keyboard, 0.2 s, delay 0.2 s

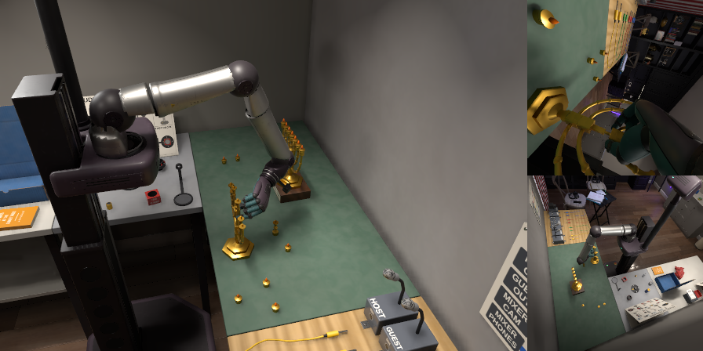R -76 861 1003, -87 45 -21, 25 2 -97, 8, tips 16 30 124, 15 63 125, 7 45 63, -10 43 56, -22 42 51. Base. Camera 1024, 0 58 82, 100 0 0

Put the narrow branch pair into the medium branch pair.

> f5 s1 x8 thumb -2 0 0
